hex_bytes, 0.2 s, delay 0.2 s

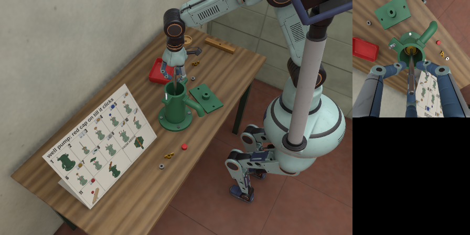R -6 896 874, 1 100 0, -38 1 -93, 26, tips 0 -21 146, 18 10 147, -18 11 147. Base. Camera 1897, 0 80 60, 100 0 0

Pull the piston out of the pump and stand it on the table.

800800800800800800E3E8008218007E57F38008207EC800800800800
